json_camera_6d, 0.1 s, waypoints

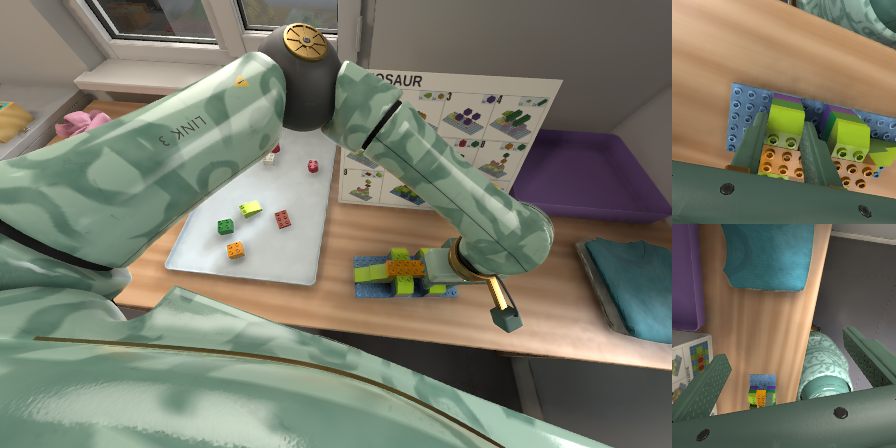R 558 11 168, 0 49 87, 24 85 -47, 110. L 202 117 445, 0 49 87, -100 1 0, 31. Base. Camera 508, 0 -49 -87
{"right": {"position": [0.558, 0.011, 0.168], "rotation": [0.970, -0.215, 0.116, 0.244, 0.847, -0.472], "gripper": 0.110}, "left": {"position": [0.202, 0.117, 0.445], "rotation": [0.005, 0.871, -0.492, -1.000, 0.006, 0.000], "gripper": 0.031}, "base": [0.000, 0.000, 0.000]}

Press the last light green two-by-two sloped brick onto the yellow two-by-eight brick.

{"right": {"position": [0.559, 0.010, 0.168], "rotation": [0.970, -0.215, 0.116, 0.244, 0.847, -0.472], "gripper": 0.110}, "left": {"position": [0.201, 0.121, 0.453], "rotation": [0.005, 0.877, -0.480, -1.000, 0.003, -0.006], "gripper": 0.021}, "base": [0.001, 0.000, 0.000]}
